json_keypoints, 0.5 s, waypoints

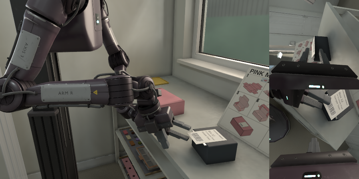R 358 -261 100, 37 0 -93, 87 -34 34, 0. L 452 -160 78, 81 -58 -11, -9 6 -99, 35. Base. Camera 267 -810 477, 0 95 -32, 100 -1 -3
{"right": {"points": [314.3, -260.8, 211.4, 349.6, -257.3, 96.3, 367.1, -264.1, 103.2]}, "left": {"points": [355.1, -91.1, 90.6, 449.8, -158.6, 50.2, 454.6, -162.1, 105.4]}, "base": [0.0, 0.0, 0.000]}

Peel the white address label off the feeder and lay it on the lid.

{"right": {"points": [314.8, -261.0, 210.9, 350.1, -257.6, 95.8, 367.6, -264.4, 102.7]}, "left": {"points": [369.1, -100.6, 89.2, 463.7, -168.2, 48.4, 468.6, -171.7, 103.9]}, "base": [-0.1, 0.3, 0.000]}
